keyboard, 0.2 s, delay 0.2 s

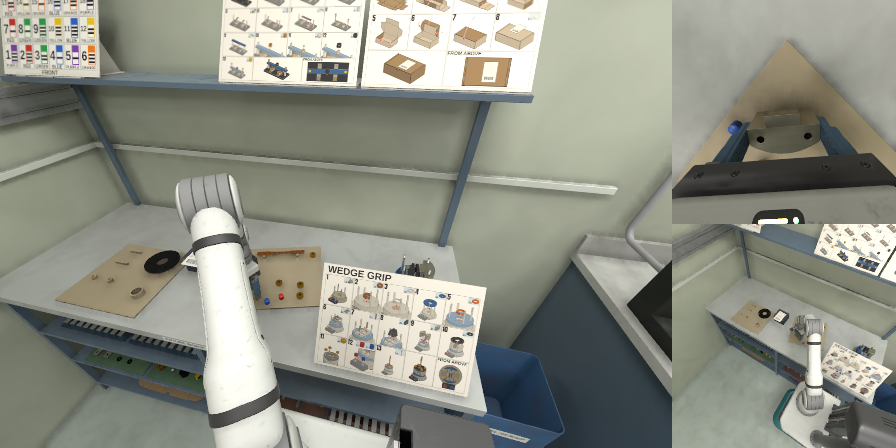R -310 728 634, 0 100 -1, -77 1 64, 84. Base. Head -77 36. Camera 780, 0 58 81, 100 0 0

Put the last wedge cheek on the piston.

> r18 x10
